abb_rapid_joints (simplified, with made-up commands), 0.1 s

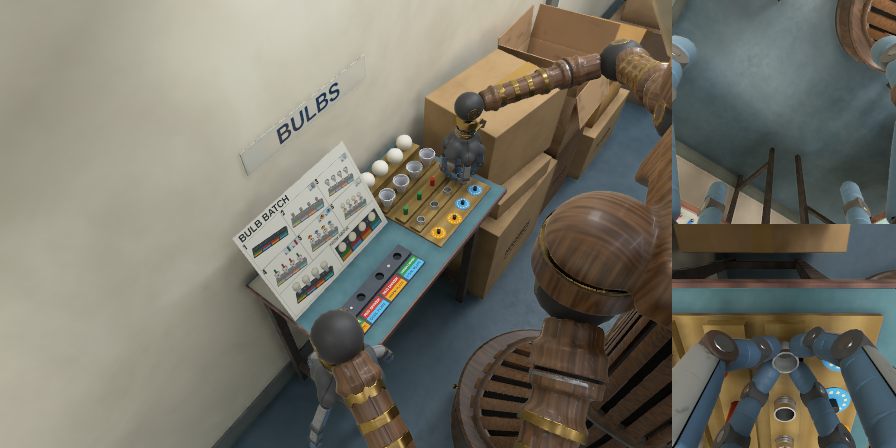R joints 63 71 -107 111 66 -82 -83, 585 -290 29, 0 0 -100, -72 69 0, 20, tips 0 -18 179, 21 0 179, 0 21 179, -19 0 178. L joints -66 -66 102 139 82 -115 111, 318 538 262, 0 0 -100, 0 -100 0, 195, tips 0 110 179, 110 0 179, 0 -110 179, -110 0 179. Torso joints 356. Base. Camera 52 723 1219, 48 -40 -78, -74 -66 -11
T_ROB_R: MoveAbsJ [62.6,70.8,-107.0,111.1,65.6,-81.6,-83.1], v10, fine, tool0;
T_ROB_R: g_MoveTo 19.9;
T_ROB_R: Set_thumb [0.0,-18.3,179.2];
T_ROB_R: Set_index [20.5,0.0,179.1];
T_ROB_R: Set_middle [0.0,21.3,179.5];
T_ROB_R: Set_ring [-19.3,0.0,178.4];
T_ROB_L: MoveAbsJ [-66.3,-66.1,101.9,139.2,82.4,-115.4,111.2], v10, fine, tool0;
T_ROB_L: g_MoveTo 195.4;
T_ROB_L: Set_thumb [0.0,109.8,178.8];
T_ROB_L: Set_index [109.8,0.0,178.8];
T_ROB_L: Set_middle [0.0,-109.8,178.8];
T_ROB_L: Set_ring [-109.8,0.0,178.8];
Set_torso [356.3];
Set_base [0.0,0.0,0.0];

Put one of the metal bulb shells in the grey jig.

T_ROB_R: MoveAbsJ [62.6,71.2,-106.4,111.8,66.2,-82.2,-82.8], v30, fine, tool0;
T_ROB_R: g_MoveTo 4.9;
T_ROB_R: Set_thumb [0.0,-10.2,175.1];
T_ROB_R: Set_index [8.8,0.0,173.1];
T_ROB_R: Set_middle [0.1,9.1,173.4];
T_ROB_R: Set_ring [-9.3,0.0,173.4];
Set_base [0.0,0.1,0.0];
